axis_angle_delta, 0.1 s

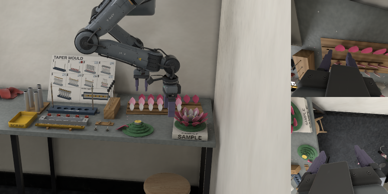R 140 -250 242, 0 0 -100, 0 -100 0, 94. L 93 432 99, 0 -2 -100, 97 -23 0, 46. Base. Camera -158 -1797 898, 11 93 -36, 99 -12 1

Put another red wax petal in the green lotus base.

right position: 0.0 0.0 0.0
left position: 0.1 0.3 -1.0; rotation: 0.00 -0.01 1.00 4.7
base: 0.0 0.0 0.0
